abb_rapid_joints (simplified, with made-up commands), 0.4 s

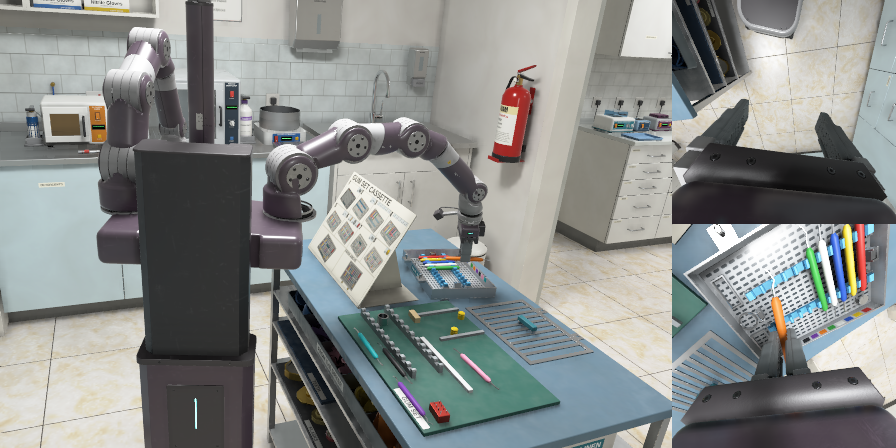R joints 71 65 11 55 10 41 20, 274 -716 105, 16 -10 -98, 98 -14 17, 11. L joints -7 13 32 108 0 27 7, 387 148 199, 0 0 -100, 0 100 0, 94. Torso joints 833. Base. Camera -1230 -185 776, 93 -9 -36, -7 -100 7
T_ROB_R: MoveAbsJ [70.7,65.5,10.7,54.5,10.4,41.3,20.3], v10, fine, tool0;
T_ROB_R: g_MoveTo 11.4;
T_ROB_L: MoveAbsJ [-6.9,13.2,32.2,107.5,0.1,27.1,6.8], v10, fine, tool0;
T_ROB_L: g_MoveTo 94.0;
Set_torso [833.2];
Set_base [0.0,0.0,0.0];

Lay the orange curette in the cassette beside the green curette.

T_ROB_R: MoveAbsJ [67.9,75.0,8.2,45.3,22.5,48.3,2.4], v200, fine, tool0;
T_ROB_R: g_MoveTo 0.2;
